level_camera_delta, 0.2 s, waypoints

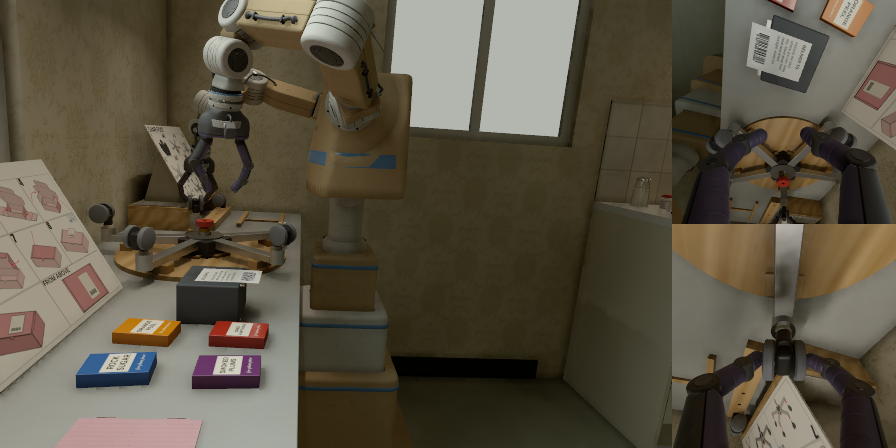R -437 220 1437, -16 95 26, -92 -5 -40, 43, tips 0 -29 145, 0 30 146. L -217 105 873, -8 98 20, -92 0 -40, 36, tips 0 26 146, 0 -26 146. Base. Camera 1125, 1 19 98, 100 -6 0

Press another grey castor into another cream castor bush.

R500496501500500500485t500531488i500455479 L501500500500500500500t500501500i500500500 B500500500
